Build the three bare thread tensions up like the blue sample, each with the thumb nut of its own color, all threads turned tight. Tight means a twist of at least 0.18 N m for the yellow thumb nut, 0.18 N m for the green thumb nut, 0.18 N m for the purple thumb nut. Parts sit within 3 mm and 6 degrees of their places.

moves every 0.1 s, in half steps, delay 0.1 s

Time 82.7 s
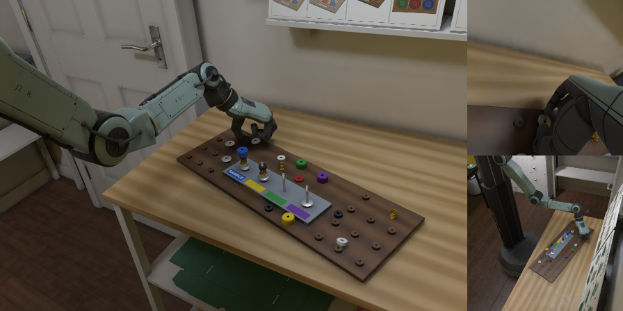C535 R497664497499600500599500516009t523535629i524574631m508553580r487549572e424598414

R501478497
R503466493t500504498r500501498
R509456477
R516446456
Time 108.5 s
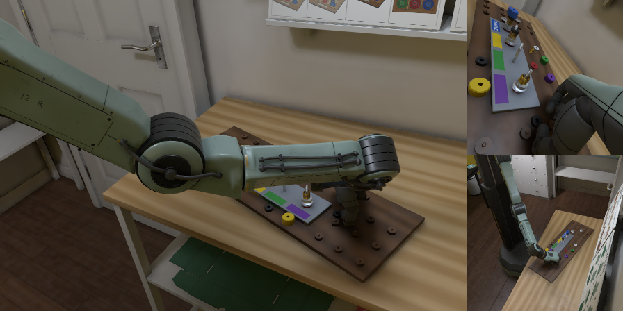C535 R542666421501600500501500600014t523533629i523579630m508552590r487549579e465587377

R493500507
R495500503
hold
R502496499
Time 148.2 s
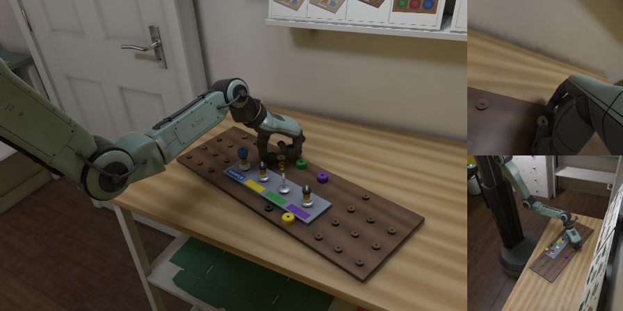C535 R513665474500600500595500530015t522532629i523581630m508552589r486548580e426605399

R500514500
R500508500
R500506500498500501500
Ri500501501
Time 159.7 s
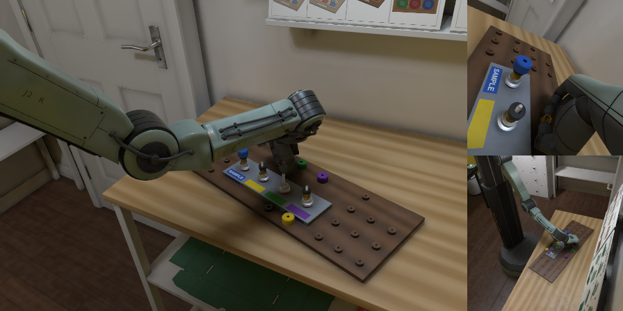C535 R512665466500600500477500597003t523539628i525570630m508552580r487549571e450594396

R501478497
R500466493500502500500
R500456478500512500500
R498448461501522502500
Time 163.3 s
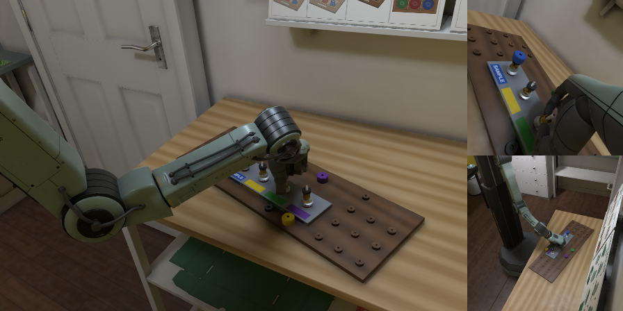C535 R512658438500600500529500596009t522535629i524573631m508553578r487550570e428609378

Rt500500499m500500507r500499507
Rt500502500m500500507r500499506
Rr500500504
Rm500500503
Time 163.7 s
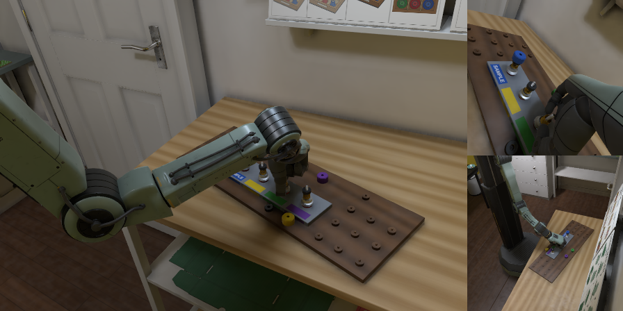C535 R512658438500600500529500596012t522534629i524578631m508552587r487548578e428609378

hold
hold
R500494500
R500486500
R500470500
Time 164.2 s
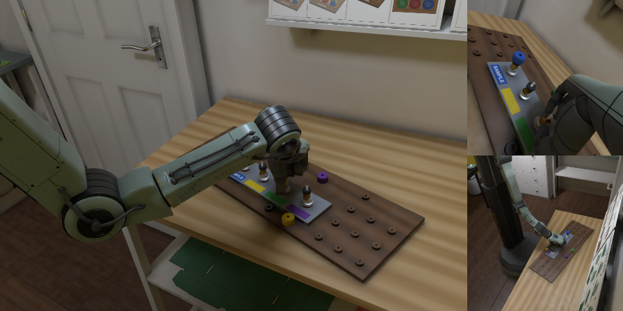C535 R512657438500600500529500596012t522534629i524578631m508552589r487549579e428609378

R500456500
R500444500
R500438500
R500442500
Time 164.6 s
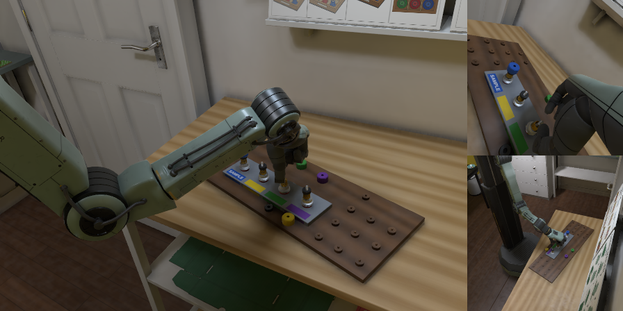C535 R512646438501600500529500596012t522534629i524578631m508552589r487549579e429609378

R500452500
R500468500
R500480500
hold
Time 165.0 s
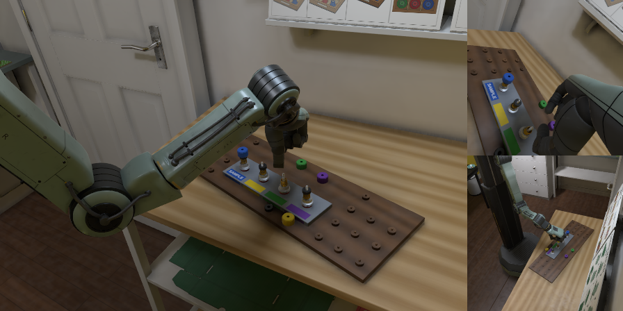C535 R512637438500600500529500596012t522534629i524578631m508552589r487549579e431608379

R500498500
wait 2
Rt500499501i499502502m500500501
Rt500492510i499511512m499501514
Rt500477519i500528519m498517541
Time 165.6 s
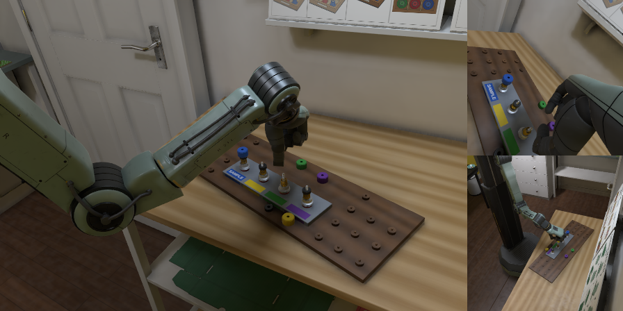C535 R512637438500600500529500596013t522533630i523580633m508552590r487549579e432608379

Rt498462517i505538514m499544554
Rt499467508i508531505m501568541
Rt498479500m502547517
Rt498490498i504506499m501527501
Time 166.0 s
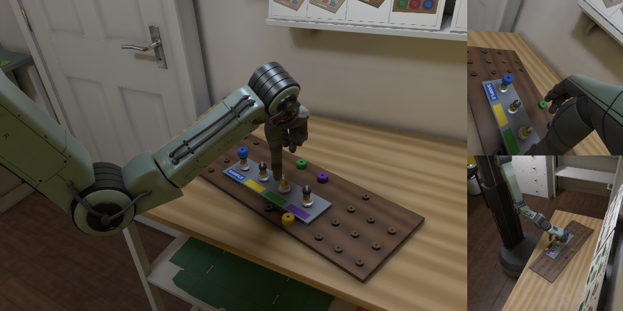C535 R512637438500600500529500596102t521494649i529622650m507608650r487549579e432608379

Rm501511499
hold
R500500500500502500500t500503501i500495501m500495500
R501500497500508500500t500507501i500492501m500489500
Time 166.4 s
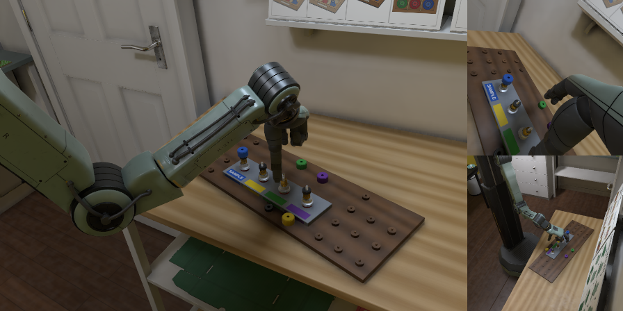C535 R512637438500600500529500596115t519488648i531624650m508623650r487549579e431608379

R500500493500518500500t500510501i500490500m500488500
R499500488500534500500t500511500i500490500m500489500
R499498484500548500500t500510500i500490500m500490500
R498500479500560500500t500510500i500490500m500490500
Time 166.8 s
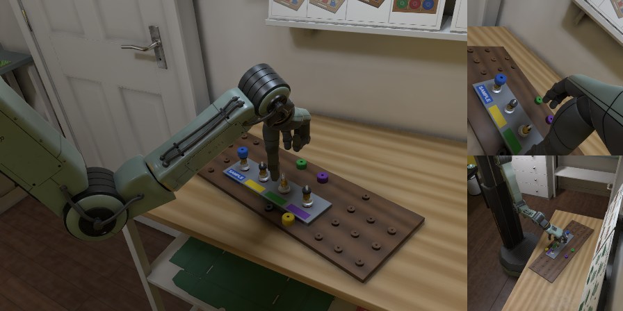C535 R512637436500600500547500588091t519500649i531611650m508609650r487549579e428609378

R497500478500566500500t500510500i500490500m500490500
R497500478499568498500t500511500i500490500m500489500
R499500477499566498500t500510500i500490500m500489500
R499500477499566498500t500510500i500490500m500489500
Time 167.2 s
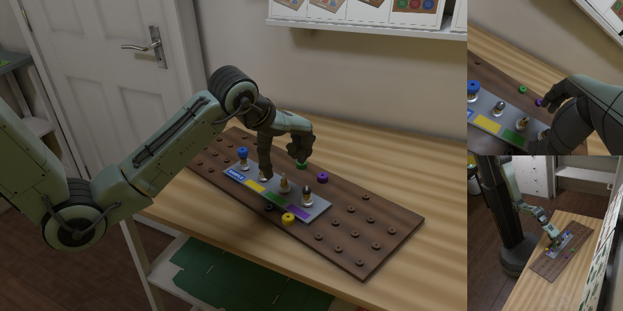C535 R511637431500600500584500555064t519513649i531598650m508595650r487549579e418612377

R499500477500568500500t500510500i500489500m500494500
R500500478498568501500t500509500i500494500m500495500
R498500479498568501500t500503500i500495500m500496500
R497500478497568499500t500503500i500497500
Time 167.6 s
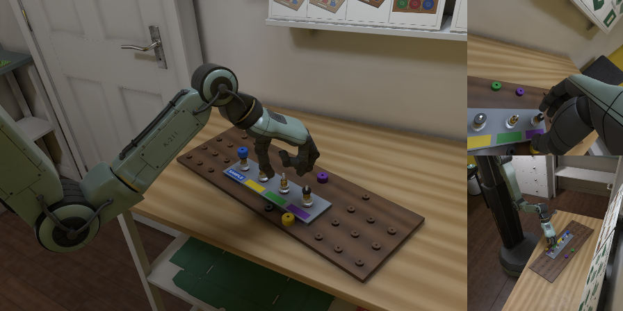C535 R511636426500600501600500507042t519525649i531587650m508586650r487549579e414613377

R499502477497568499500t500501500i500498500m500499500
R499508477498568501500t501506499i500497499m500498499r500500498
R500518478498566501500t500502500i500499500m500499500r500500501
R500538478498566501500t500502500i500499500r500500501
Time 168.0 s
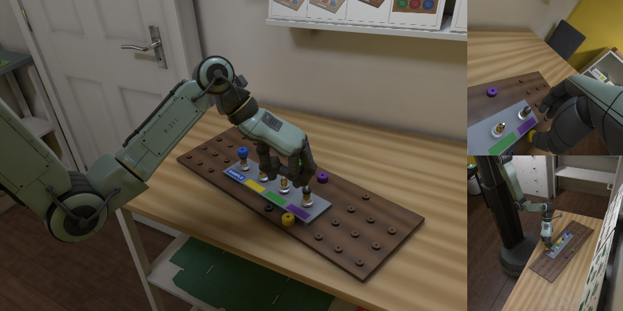C535 R511638421500600501590500456036t520528648i531583650m508583649r487549578e416612382

R497556478498566501500i500501500m500501500
R497564481498560501500m500501500
R499560484498550501500
R499544488500534500500
